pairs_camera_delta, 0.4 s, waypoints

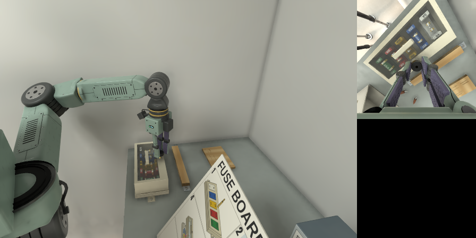R -67 115 697, -2 89 46, 50 -39 77, 24. Base. Camera 524, 2 -89 -46

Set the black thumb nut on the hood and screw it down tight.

position x=+0 y=+4 z=+2 rotation rx=+0.0 ry=+0.1 rz=+0.2 grip=-24 | base forward=+0 left=+0 turn_left=+0.0
